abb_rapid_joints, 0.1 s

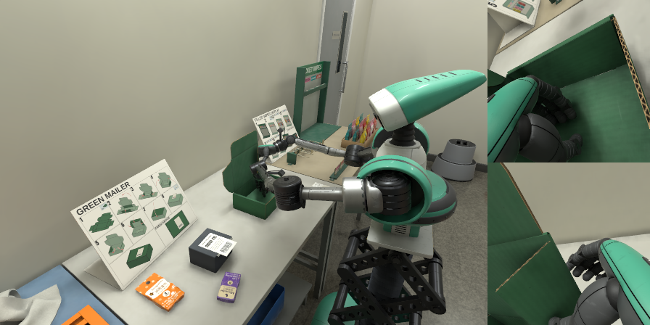R joints 47 37 -32 80 81 -42 36, 656 -140 147, 11 85 -51, 99 -12 1, 63, tips 13 6 124, 21 84 126, 4 84 125, -12 85 121, -28 87 109. L joints 82 10 -91 59 100 -46 -33, 564 -91 16, -1 -1 -100, -29 96 -1, 22, tips 16 -30 122, 21 -65 124, 4 -68 124, -12 -73 122, -28 -75 109. Torso joints 266. Base. Camera 54 990 758, 46 -78 -43, -86 -50 -1
T_ROB_R: MoveAbsJ [47.2,37.5,-32.3,80.5,81.0,-42.1,35.8], vmax, fine, tool0;
T_ROB_R: g_MoveTo 62.9;
T_ROB_R: Set_thumb [12.6,5.8,124.0];
T_ROB_R: Set_index [21.4,83.8,125.8];
T_ROB_R: Set_middle [4.4,83.8,125.3];
T_ROB_R: Set_ring [-12.1,84.6,121.1];
T_ROB_R: Set_little [-27.6,86.7,109.0];
T_ROB_L: MoveAbsJ [81.7,10.1,-91.5,59.0,100.1,-46.3,-32.7], vmax, fine, tool0;
T_ROB_L: g_MoveTo 21.8;
T_ROB_L: Set_thumb [15.5,-30.1,122.0];
T_ROB_L: Set_index [20.7,-65.4,123.7];
T_ROB_L: Set_middle [4.4,-68.2,123.8];
T_ROB_L: Set_ring [-12.4,-72.7,121.9];
T_ROB_L: Set_little [-27.6,-74.6,109.2];
Set_torso [265.8];
Set_base [0.0,0.0,0.0];

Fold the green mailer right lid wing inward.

T_ROB_R: MoveAbsJ [51.5,32.8,-33.4,73.0,80.7,-42.5,33.0], vmax, fine, tool0;
T_ROB_R: g_MoveTo 62.7;
T_ROB_R: Set_thumb [16.6,5.8,124.0];
T_ROB_R: Set_middle [4.4,83.9,125.3];
T_ROB_R: Set_little [-27.5,86.5,108.7];
T_ROB_L: MoveAbsJ [80.6,9.5,-91.8,57.7,100.1,-46.0,-33.8], vmax, fine, tool0;
T_ROB_L: g_MoveTo 31.6;
T_ROB_L: Set_thumb [15.5,-24.1,124.2];
T_ROB_L: Set_index [20.8,-69.9,124.9];
T_ROB_L: Set_middle [4.4,-70.9,124.8];
T_ROB_L: Set_ring [-12.5,-73.2,121.9];
T_ROB_L: Set_little [-27.4,-75.2,109.2];
